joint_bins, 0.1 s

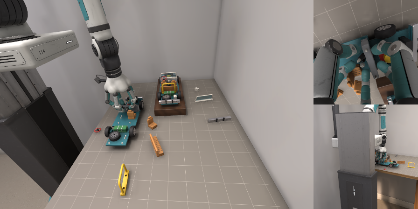R joints 8 40 136 45 6 -66, 387 -24 66, 1 7 -100, 97 23 3, 45, tips 0 -30 146, 29 -9 146, 19 25 146, -18 24 147, -28 -9 146. Torso joints 806. Base. Camera 571 -560 406, -6 84 -55, 99 0 -11

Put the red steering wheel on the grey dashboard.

127 125 129 117 129 139 72 128 128 128 128 128 128 128 128 128 128 128 128 128 128 128 128 128 128 128
